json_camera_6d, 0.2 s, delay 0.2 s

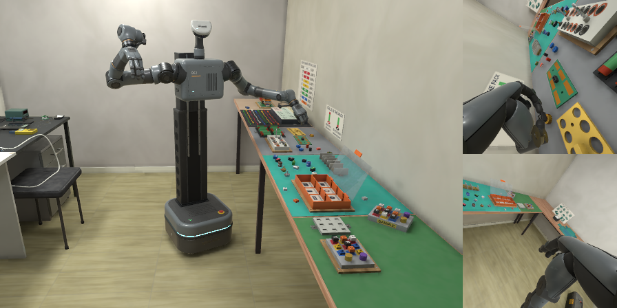R -459 -385 1666, -2 94 34, 47 31 -83, 96, tips 17 -13 122, 29 106 123, 6 107 125, -18 107 121. L 475 -199 2271, 39 85 36, -27 -26 93, 4, tips 17 -30 108, 25 -57 110, 6 -45 65, -13 -42 58. Base. Camera 644, 2 -94 -34
{"right": {"position": [-0.459, -0.385, 1.666], "rotation": [0.880, -0.140, 0.453, 0.474, 0.307, -0.825], "gripper": 0.096, "thumb": [0.017, -0.013, 0.122], "index": [0.029, 0.106, 0.123], "middle": [0.006, 0.107, 0.125], "ring": [-0.018, 0.107, 0.121]}, "left": {"position": [0.475, -0.199, 2.271], "rotation": [-0.878, 0.461, -0.130, -0.274, -0.261, 0.926], "gripper": 0.004, "thumb": [0.017, -0.030, 0.108], "index": [0.025, -0.057, 0.110], "middle": [0.006, -0.045, 0.065], "ring": [-0.013, -0.042, 0.058]}, "base": [0.000, 0.000, 0.000]}

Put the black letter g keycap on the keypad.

{"right": {"position": [-0.459, -0.385, 1.666], "rotation": [0.880, -0.141, 0.453, 0.474, 0.307, -0.825], "gripper": 0.096, "thumb": [0.017, -0.013, 0.122], "index": [0.029, 0.106, 0.124], "middle": [0.006, 0.107, 0.125], "ring": [-0.018, 0.107, 0.121]}, "left": {"position": [0.399, -0.197, 2.219], "rotation": [-0.816, 0.513, -0.265, -0.433, -0.239, 0.869], "gripper": 0.000, "thumb": [0.018, -0.035, 0.106], "index": [0.025, -0.053, 0.107], "middle": [0.006, -0.045, 0.065], "ring": [-0.013, -0.043, 0.058]}, "base": [0.000, 0.000, 0.000]}
